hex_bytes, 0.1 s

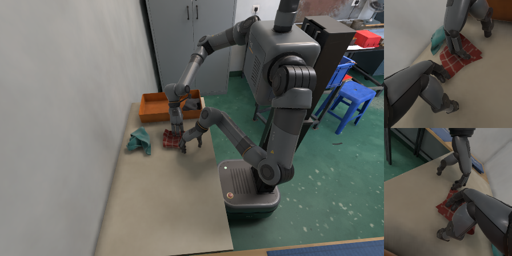R -101 761 743, 0 100 3, 8 3 -100, 62, tips 17 7 124, 27 85 125, 6 86 124, -16 87 121. L -34 759 616, 7 99 -9, 99 -6 8, 62, tips 16 -7 123, 27 -86 125, 6 -86 125, -16 -86 121. Base. Camera 780, -3 71 70, 100 4 0

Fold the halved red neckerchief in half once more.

80B7FB8018008008005DC8008008008008008008008008008008008008008008008008008005AC800800800800800800800800800800800800800800800
